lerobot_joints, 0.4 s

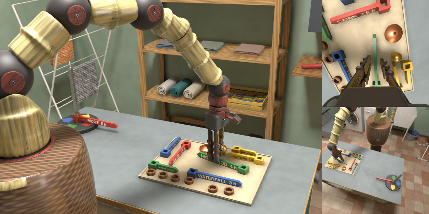R joints 47 53 32 56 0 39 -107, 513 -508 868, -1 1 -100, 87 -49 -1, 30. Torso joints 402. Base. Camera -784 -541 1619, 90 17 -39, 17 -99 -4
{"j1.pos": 46.5, "j2.pos": 53.3, "j3.pos": 31.8, "j4.pos": 55.9, "j5.pos": 0.0, "j6.pos": 39.3, "j7.pos": -106.9, "grip.pos": 23, "t1.pos": 402.3, "forward.pos": 0.0, "left.pos": 0.0, "turn_left.pos": 0.0}

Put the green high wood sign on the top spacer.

{"j1.pos": 46.5, "j2.pos": 55.0, "j3.pos": 31.9, "j4.pos": 55.0, "j5.pos": 0.0, "j6.pos": 38.2, "j7.pos": -106.8, "grip.pos": 23, "t1.pos": 402.4, "forward.pos": -0.1, "left.pos": 0.0, "turn_left.pos": 0.0}
